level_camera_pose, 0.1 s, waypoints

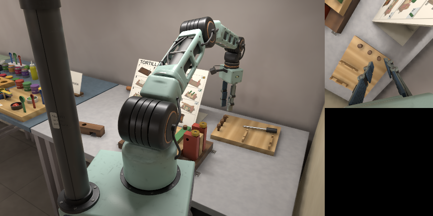R 299 536 1089, 0 100 0, -36 0 93, 39. Base. Camera 1500, 0 45 89, 100 0 0
R575634522500600500464500593039 B500500500

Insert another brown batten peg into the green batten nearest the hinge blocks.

R575646523501600500463500593039
